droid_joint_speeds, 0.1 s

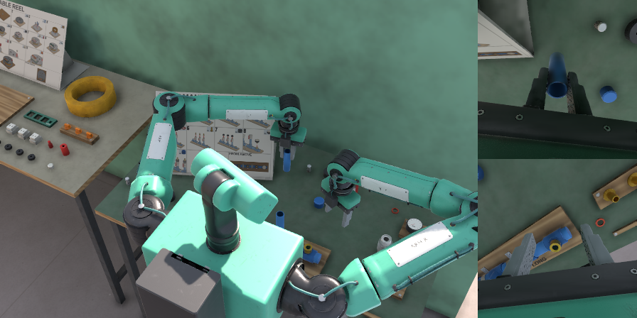R joints 117 42 -109 128 -74 77 -75, 432 -145 179, 0 1 -100, -41 -91 -1, 60. L joints 96 28 -97 88 -86 86 -111, 641 114 125, 0 1 -100, 17 -99 -1, 24. Torso joints 547. Base. Camera -550 -434 1443, 59 37 -71, 49 -87 -5

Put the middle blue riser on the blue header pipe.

[-0.07, 0.48, -0.17, -0.20, -0.15, 0.12, -0.30, 0.46, 0.10, 0.32, 0.02, 0.82, 0.03, 0.02, 0.50, 1.00, 0.001, 0.000, 0.000, 0.00]
